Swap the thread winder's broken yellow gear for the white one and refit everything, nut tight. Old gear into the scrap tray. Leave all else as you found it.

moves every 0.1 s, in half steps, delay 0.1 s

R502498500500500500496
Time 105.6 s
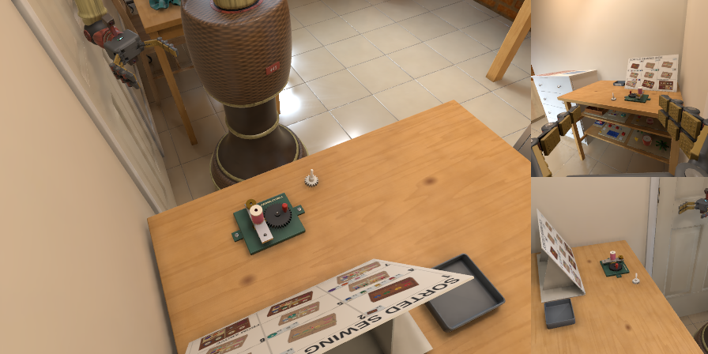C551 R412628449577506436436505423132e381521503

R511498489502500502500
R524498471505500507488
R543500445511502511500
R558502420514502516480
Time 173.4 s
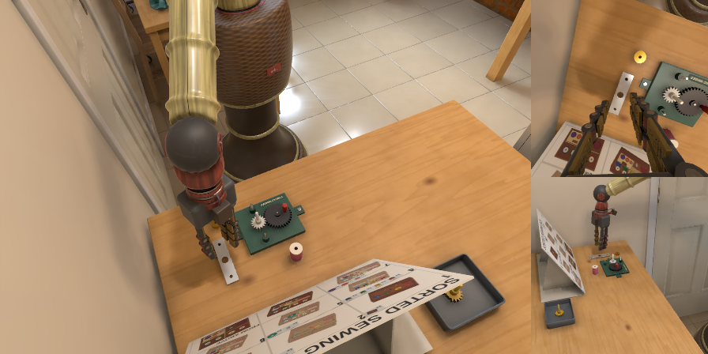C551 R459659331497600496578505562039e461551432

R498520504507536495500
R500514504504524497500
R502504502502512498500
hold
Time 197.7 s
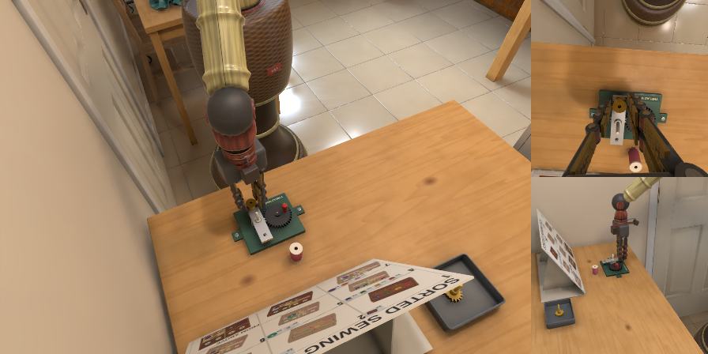C551 R473662361500600502574499567030e468529445

R500496502500386500500
R502496502500386500500
R502496504500386500500
R500496504500386498500
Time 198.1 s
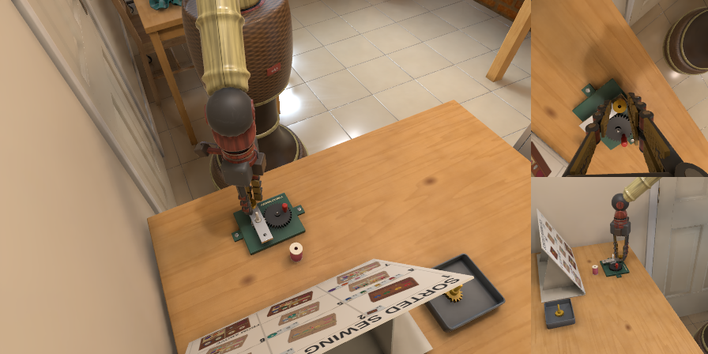C551 R473662361499600502510498599030e468529445

R500494502500386498490
R500494502498384500500
R502496502498392500500
R502496504500432500500
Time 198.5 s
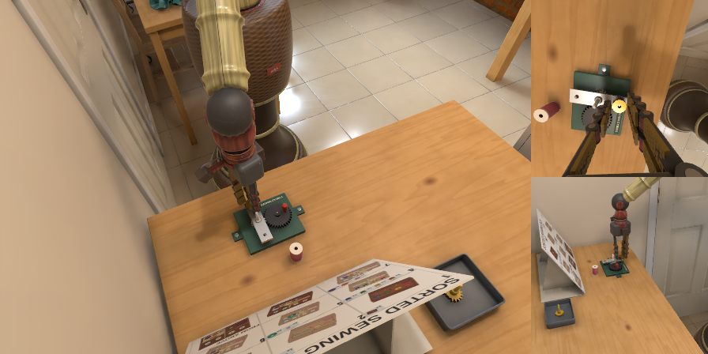C551 R473662361499600501426499567029e468529445

R500496502500482500500
R500496504500542500500
R500496504500588500500
R500496504500610500500
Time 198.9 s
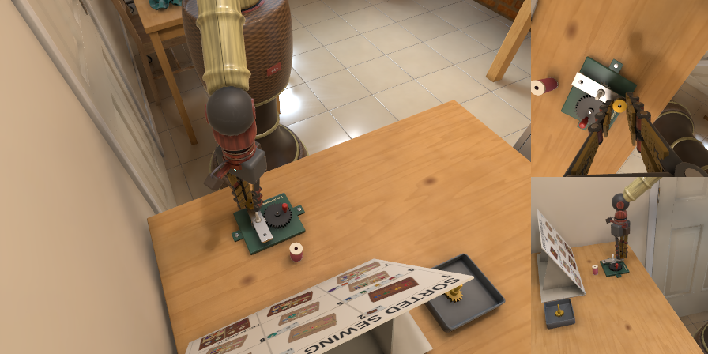C551 R474662361499600501427499568024e468529445

R500496504500616500500
R500496504500616500500
R500496504500614500500
R500496504500614502500
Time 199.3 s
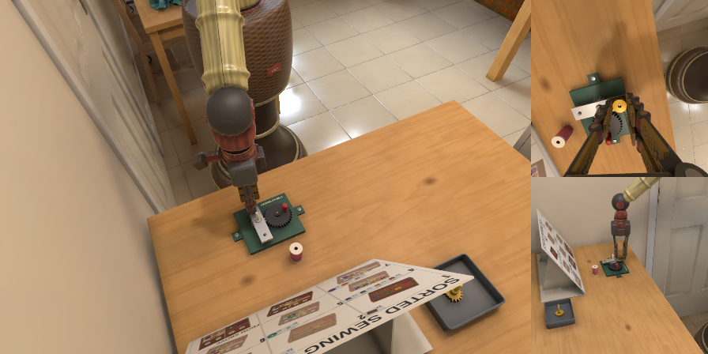C551 R473662361500600501502499600024e468529445

R500496504500614502500
R500496504500614500500
R500496502500614500500
R500496502500616500500
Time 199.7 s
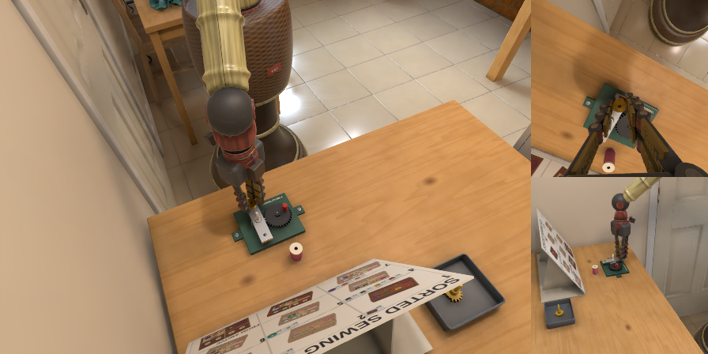C551 R473662361500600502575499566024e468529445

R500496502500616500500
R500496502500614502500
R500496502500614502500
R500496502498614502500
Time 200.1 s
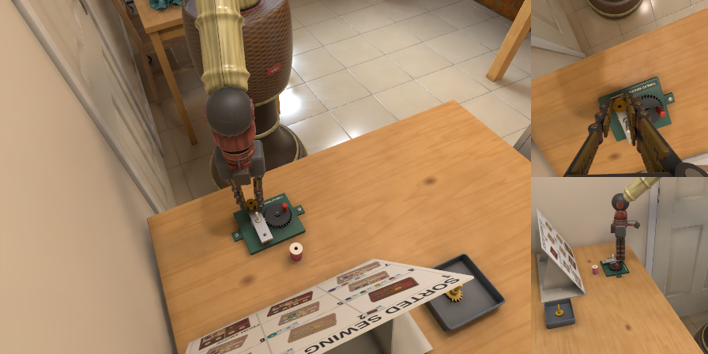C551 R473662361499600502599501489024e468530445

R500496502498614502500
R500496502500614502500
R500496502500614500500
R500496502500614500500
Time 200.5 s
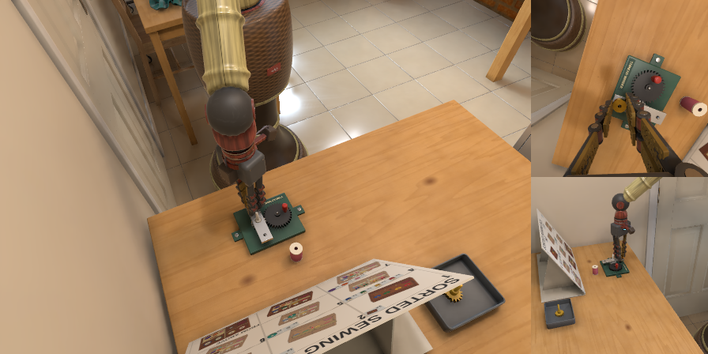C551 R474662361499600502559502419024e468530445

R500496502500616502500
R500496502500616502500
R500496502500614502500
R500496502498614500500
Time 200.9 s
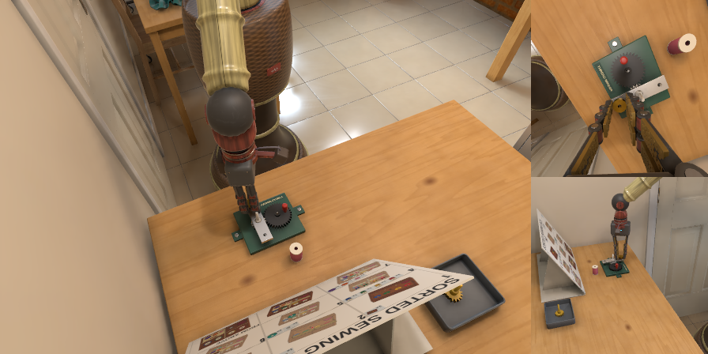C551 R474662361500600502479502402024e468530445

R500496502498614502510
R500496502500614502506
R500496502500608502500
R500496502498570500500
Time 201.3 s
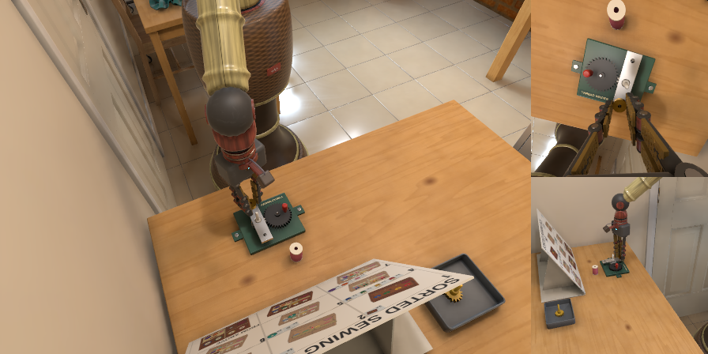C551 R474662361500600502414501449024e468530445

hold
hold
hold
hold
